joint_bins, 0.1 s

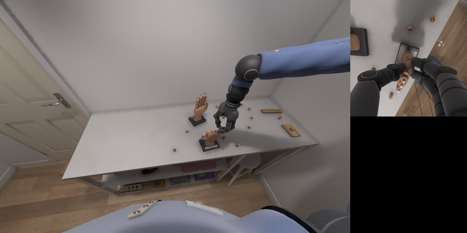R joints 115 49 -120 133 -71 5 -40, 558 -256 1050, -1 0 -100, -86 -50 1, 7, tips 0 -16 176, 15 13 178, -15 15 178. Torso joints 794. Base. Camera 135 -4 1608, 67 3 -75, 4 -100 0

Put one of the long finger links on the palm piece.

128 128 128 128 128 127 129 0 128 128 128 128 128 128 128 128 128 128 128 128 128
